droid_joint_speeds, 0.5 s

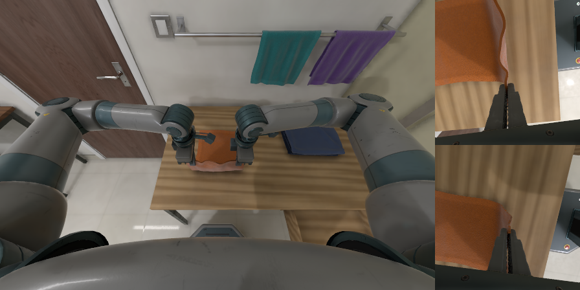R joints 76 29 -89 134 73 -95 14, 421 -88 942, 7 0 -100, -100 1 -7, 4. L joints 74 32 -87 135 72 -96 11, 422 104 942, 7 0 -100, -100 1 -7, 3. Torso joints 765. Base. Head 0 54. Camera 128 0 1479, 58 0 -82, 0 -100 0

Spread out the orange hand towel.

[-0.11, -0.01, -0.08, 0.08, -0.11, 0.01, 0.09, 1.00, -0.12, -0.01, -0.07, 0.07, -0.10, 0.01, 0.09, 0.96, 0.000, 0.000, 0.000, 0.000, 0.00, 0.00]
